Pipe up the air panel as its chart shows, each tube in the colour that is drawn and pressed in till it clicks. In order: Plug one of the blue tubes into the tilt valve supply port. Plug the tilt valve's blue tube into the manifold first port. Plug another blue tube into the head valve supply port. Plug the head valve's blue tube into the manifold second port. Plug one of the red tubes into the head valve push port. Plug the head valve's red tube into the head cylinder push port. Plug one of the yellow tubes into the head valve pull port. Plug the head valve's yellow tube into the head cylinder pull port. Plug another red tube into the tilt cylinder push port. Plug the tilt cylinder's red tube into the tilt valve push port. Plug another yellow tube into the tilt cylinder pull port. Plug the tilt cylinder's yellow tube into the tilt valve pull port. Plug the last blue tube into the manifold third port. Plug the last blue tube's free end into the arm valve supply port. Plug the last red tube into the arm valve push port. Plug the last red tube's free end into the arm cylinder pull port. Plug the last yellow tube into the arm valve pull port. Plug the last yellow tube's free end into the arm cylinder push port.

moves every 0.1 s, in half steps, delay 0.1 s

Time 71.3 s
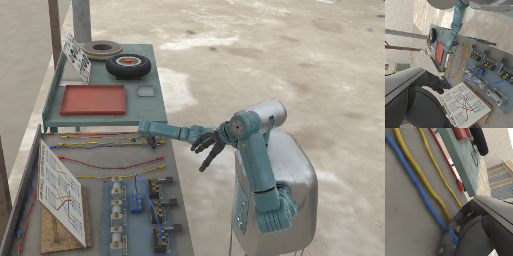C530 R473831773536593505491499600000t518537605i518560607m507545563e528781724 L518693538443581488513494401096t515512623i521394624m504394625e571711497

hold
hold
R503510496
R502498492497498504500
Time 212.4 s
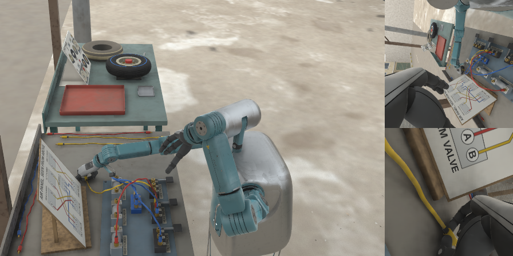C530 R395831691484589543406499467001t518535605i519558607m506544569e493784703 L493693534443581487513494401096t515512623i521394624m504394625e547711492

R502502502
R503482505498498498500m500500497
R506456509493496497500
R513424507485492493500t501511495i502487492m500500497e503464537
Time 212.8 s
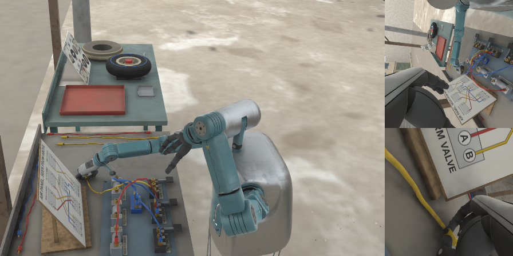C530 R395829691485590541406500466001t518535605i519558608m507544565e493784704 L493693534443581487513494401096t515512623i521394624m504394625e547711492

R523406498478490490500t501506498i502490495m500500497
R533404490472488486500i500491495m500501498
R539410479469486484500t501507497i498490494
R540418461469484484500t502510495i501488492
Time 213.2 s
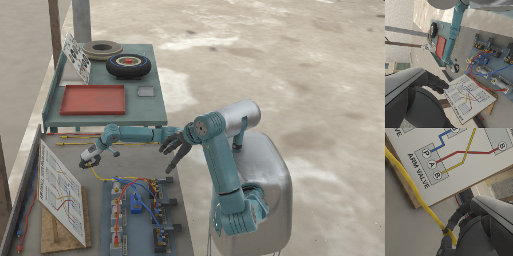C530 R401810690489596525409500459001t518535605i519558608m507544562e494777712 L493693534443581487513494401096t515512623i521394624m504394625e547711492

R542430443469484482500t502512494i503487491
R541440426469486482500t501513493i503485490
R539450416471486482500t501515492i503484489
R536456411473486482500t501515493
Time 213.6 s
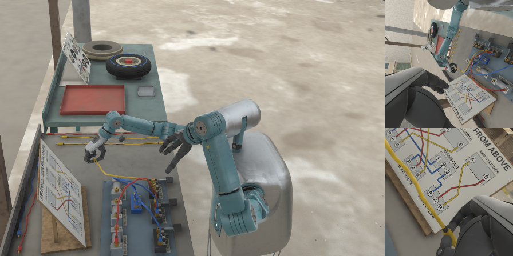C530 R410796676500600502414501449001t519535605i519557608m506545562e493772713 L493693534443581487513494401096t515512623i521394624m504394625e547711492

R534460409475488483500t501513494i502485490
R532466406475488483500t501511495i501487491
R531468406477488483500t501508497i501489493
R527474414479488484500t500507498i500491494
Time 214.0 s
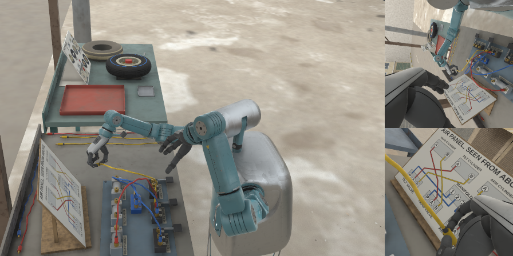C530 R418788656513598484419501441001t518535605i521557608m506545562e489772707 L493693534443581487513494401096t515512623i521394624m504394625e547711492

R525478421480490486500t500505499i499492495
R521482435484492489500
R516486448487494491500t501506498
R508492471
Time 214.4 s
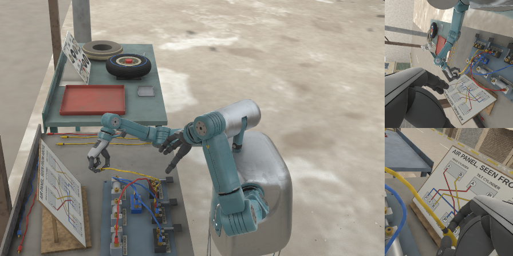C530 R423783640523593473423501436002t518534606i518557608m506545562e485772699 L493693534443581487513494401096t515512623i521394624m504394625e547711492

R502498490
R500500500498500500500
hold
hold
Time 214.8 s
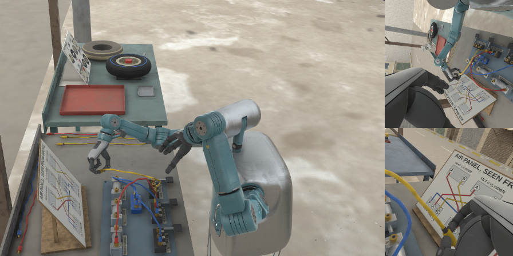C530 R424782637525592471424500435002t518534606i518557608m506545562e485773697 L493693534443581487513494401096t515512623i521394624m504394625e547711492

hold
B500499501
B499493510
B498482527
B497469544
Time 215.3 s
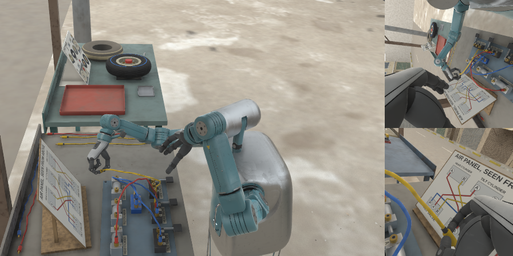C530 R424782636525592471425500434002t518534606i518557608m506545562e484773698 L494693534443581487514494401096t515512623i521394624m504394625e548711493

B497461555
B497459558
B498462555
B498470544
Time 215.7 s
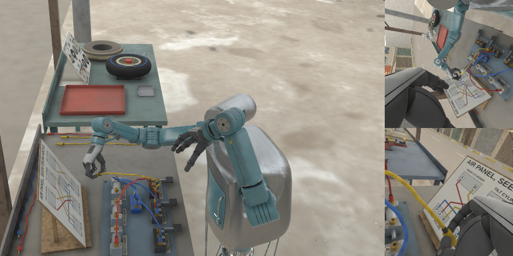C530 R421782628530592476436500423002t518534606i518557608m506545562e471773697 L507693538446581478530494405096t515512623i521394624m504394625e566711505

B498481527
hold
hold
hold
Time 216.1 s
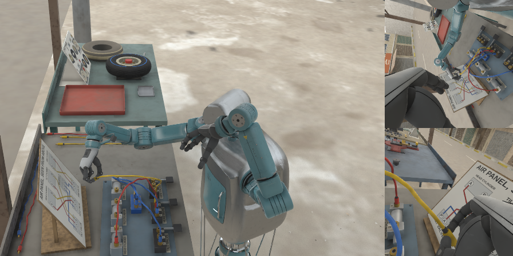C530 R420782623532592478443500418002t518534606i518557608m506545562e463773696 L514693541448581473538494408096t515512623i521394624m504394625e576711514

hold
hold
hold
hold
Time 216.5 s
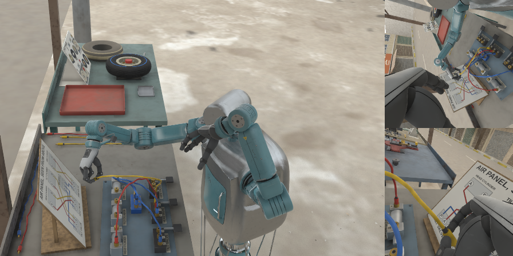C530 R420782622532592478443500418002t518534606i518557608m506545562e463773696 L513693540448581473538494408096t515512623i521394624m504394625e576711513

R509508485497496493500
R520514469492494486500
R531522455488490479500
R537526446484488477500
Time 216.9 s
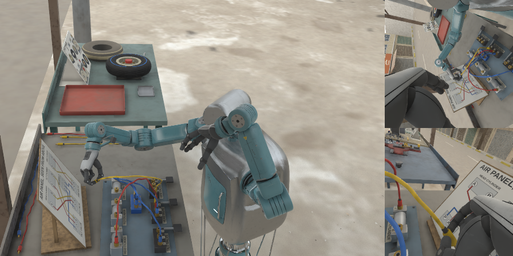C530 R422784619537590477445501416002t518534606i518557608m506545562e464774694 L514693540448581473538494408096t515512623i521394624m504394625e576711514

R540528441483486472500
R542526441483486470500
R544522443485486471500
R543518447485486471500
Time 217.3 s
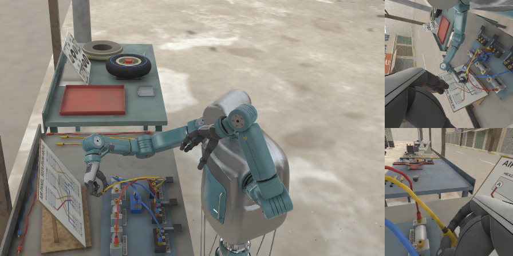C530 R431789607556578472454501411002t518534606i518557608m506545562e465779685 L513693540448581473538494408096t515512623i521394624m504394625e576711514

R542510451485488471500
R541508457485488471500
R537520465487488471500
R534538472489488473500
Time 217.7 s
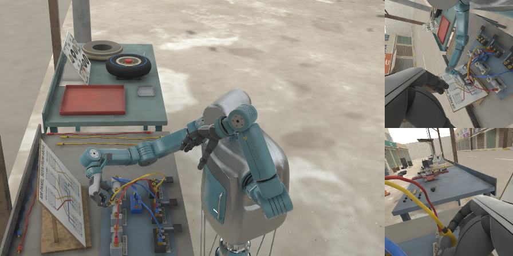C530 R441791596574561471463500407002t518534606i518557608m506545562e468782676 L513693540448581473538494408096t515512623i521394624m504394625e576711514

R524554482492490480500
R512560490496494487500t500507497i502491494
R505552495499498494500
R502540498498500498500t500508496i502489493
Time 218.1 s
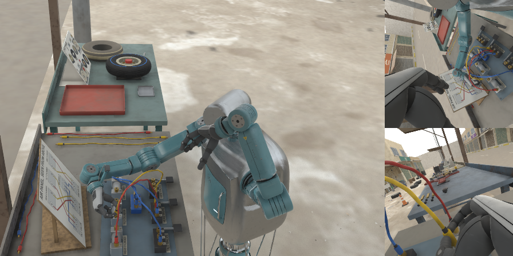C530 R447801592584546473470500405002t518534606i518557608m506545562e471784669 L513693540448581473538494408096t515512623i521394624m504394625e576711514

R500522500t500507497i502490494
Rt500505498i502492495
hold
R500500500
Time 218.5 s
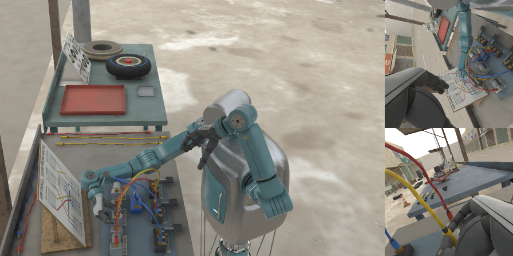C530 R447806592585545473470500405002t518534606i518557608m506545562e471785668 L513693540448581473538494408096t515512623i521394624m504394625e576711514

hold
hold
hold
hold
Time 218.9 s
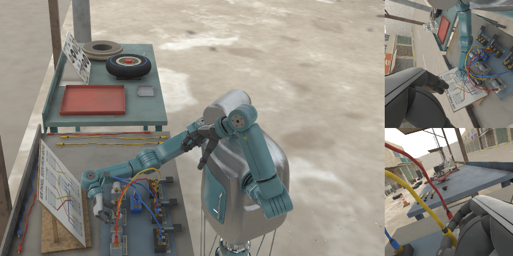C530 R447806592585545473470500405002t518534606i519557608m506545562e471785668 L513693540448581473538494408096t515512623i521394624m504394625e576711514

R500502500502500500500
R500508498506500499500
R501510496509500498500
R501510496509500498500
R500510498506500499500
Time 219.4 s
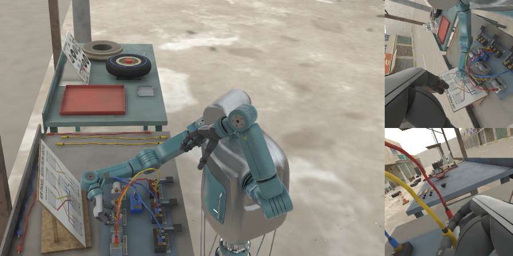C530 R447808592585545475470504405002t518534606i519557608m506545562e471784667 L513693540448581473538494408096t515512623i521394624m504394625e576711514

R502510498
R502508500
R500508500
hold
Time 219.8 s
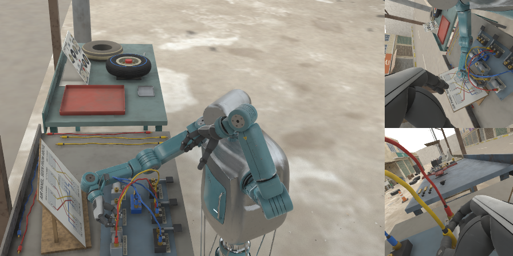C530 R448809592586546476470506405002t518534606i519558608m506545562e471784666 L514693540448581473538494408096t515512623i521394624m504394625e576711514

Rt500507497i501490493
Rt501509496i502488492
Rt501511495i503486490
R500504502t501514494i503484489
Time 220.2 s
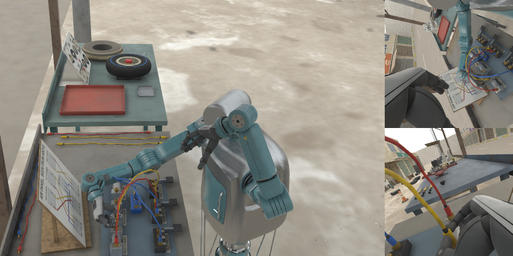C530 R448810591585546476470506405002t518534606i518557608m506545562e471783666 L514693540448581473538494408096t515512623i521394624m504394625e576711514

R499506504498500500500t501516493i504483488
R499510504494500501500
R499514504491500502500t501515493i503483487
R499518504493502503500
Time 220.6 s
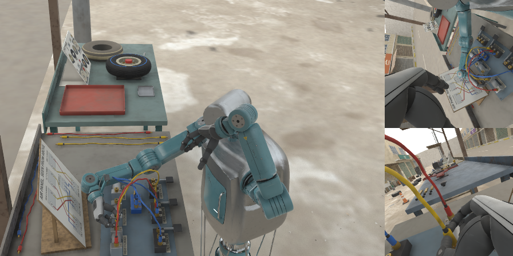C530 R448810591585546474470503405001t518535606i519557608m506545562e472784666 L514693540448581473538494408096t515512623i521394624m504394625e576711514

R497520506493502503500
R499524506493500503500
R499526506494500501500
R499528506
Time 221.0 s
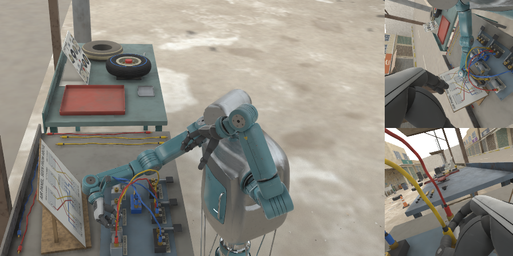C530 R448812592584546471470496405001t519535605i519557607m506545562e472785666 L514693540448581473538494408096t515512623i521394624m504394625e576711513

R501522504
R501522506t500516492i503484490
hold
hold
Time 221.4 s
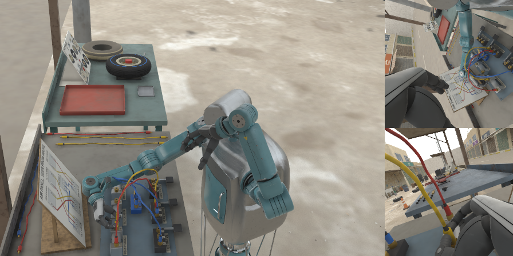C530 R447813592584545470470494405001t520535605i519558607m506545562e472785666 L514693540448581473538494408096t515512623i521394624m504394625e576711513

hold
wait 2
R501510504t500513494i503486492
R502500502t500506498i501494497
R502498502t501500500i501500500
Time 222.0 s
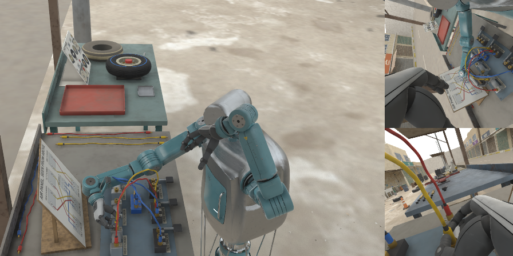C530 R447812592584546470470494405001t520535605i518558608m506545562e472786666 L514693540448581473538494408096t515512623i521394624m504394625e576711513

R501496506t501499500i501501500
R491484523502502502500t500497501i500501500
R481468545503504505500t500497500i500501499
R473458576506508509500t500495501i500502498m500500501
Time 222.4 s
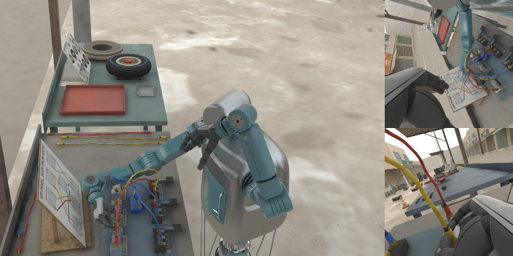C530 R447811593584546471469496405004t520534605i519562609m506545562e472787669 L513693540448581473538494408096t515512623i521394624m504394625e576711514

R472456603510512512500t499495500i500502497m500499505e494520605
R475454615511516516500t498496501m500498507e498514616
R479458616511518516500i499503500m500498508e505506613
R479462618513518519500m500500506
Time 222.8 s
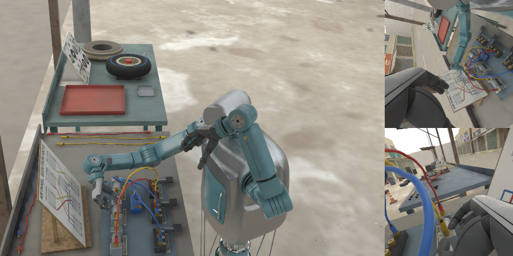C530 R441802613576556467461499408012t519528606i518566607m506544567e471791689 L513693540448581473538494408096t515512623i521394624m504394625e575711514

R481464621515518519500t499499500m500501504
R483466621515518519500m500501503
R485468619515518519500
R487470620515520519500
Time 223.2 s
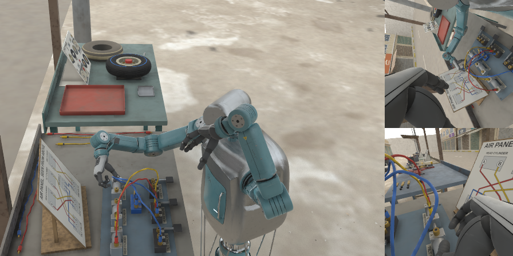C530 R436795638561570463448501415013t518527606i518567607m506544573e474789711 L513693540448581473538494408096t515512623i521394624m504394625e576711514

R487472622517520520500
R487476622519522520500
R487482622519522518500
R488486622521524516500
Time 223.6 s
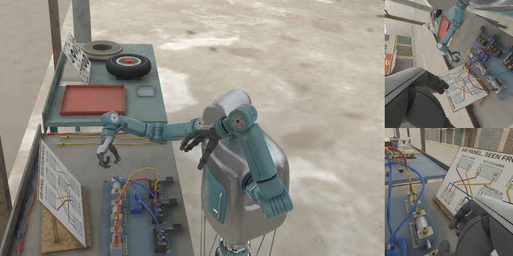C530 R432789664544582464435502424013t518527606i518567607m506544574e481783731 L513693540448581473538494408096t515512623i521394624m504394625e576711514

R490490622521526516500
R493496621523528517500
R493502621526528515500
R493508621526530513500e554492537
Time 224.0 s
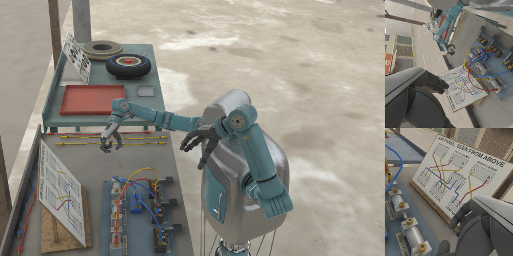C530 R429788691526592471421503439013t518527606i518567607m506544574e493774748 L514693540448581473538494408096t515512623i521394624m504394625e576711514

R495514619526532511500e545520519
R497524620527534509500
R497530620529536510500
R499536618531538508500
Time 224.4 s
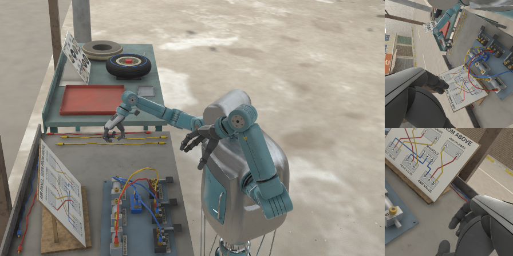C530 R427790717512598484409505460014t518527606i518567607m506544574e503776753 L513693540448581473538494408096t515512623i521394624m504394625e575711514

R502540615531540506500
R505542611530542504500
R508540607530542502500
R510538604529542499500
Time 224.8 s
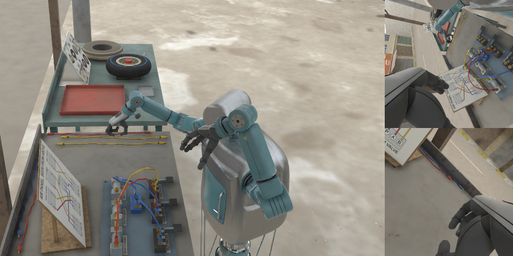C530 R427798742505600503401505489014t518527606i518567607m506544574e511782754 L514693540448581473538494408096t515512623i521394624m504394625e575711514

R515538599529544499500
R520536596527544497500
R525534590525544495500
R530530585524546492500
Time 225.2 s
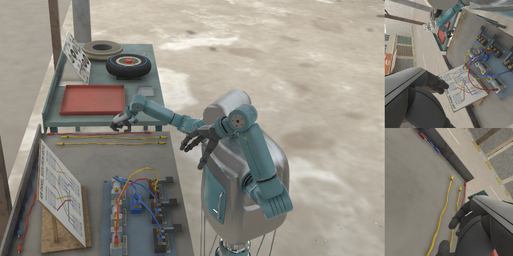C530 R430805765509597521402504521014t518527606i518567607m506544574e516784754 L514693540448581473538494408096t515512623i521394624m504394625e575711514

R533530580522546492500
R538526575520546492500
R544524570518548489500e499488506
R544522566517548487500
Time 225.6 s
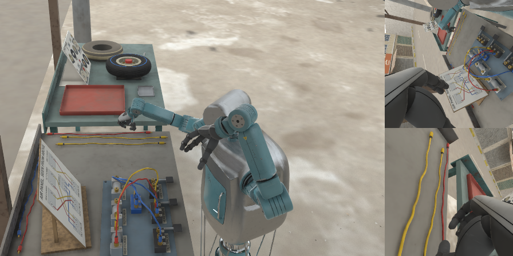C530 R438810783522592531415503552014t518527606i518567607m506544574e517784755 L513693540448581473538494408096t515512623i521394624m504394625e575711514

R545522564517546487500
R543522561515544487500
R542522557514542489500
R538520548512538490500
